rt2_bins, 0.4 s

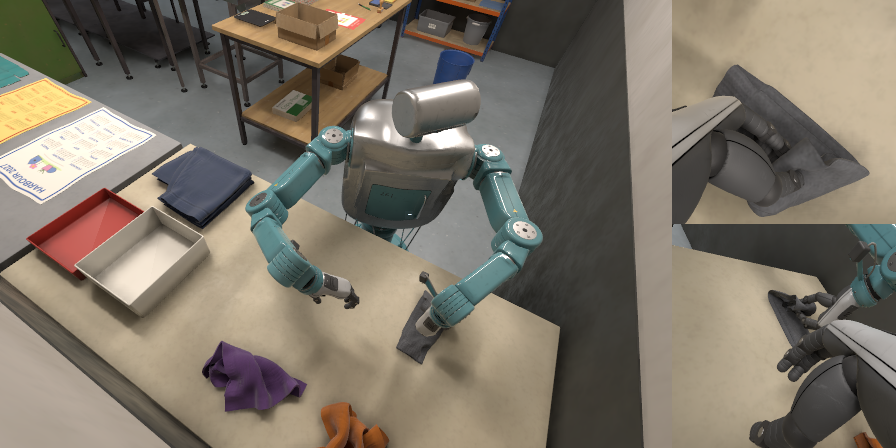R 580 -189 917, 0 0 -100, -7 100 0, 59, tips 15 10 124, 21 84 125, 4 84 125. L 552 97 850, -61 44 -67, -53 40 75, 6, tips 16 -37 123, 20 -58 125, 5 -59 124. Base. Camera 928 -207 1684, -62 0 -79, -9 99 7

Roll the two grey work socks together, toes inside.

0 128 128 128 128 128 128 97 128 128 128 128 128 128 128 128 128 129 127 126 131 132 130 255 128 128 128 128 128 128 128 128 128 128 128 128
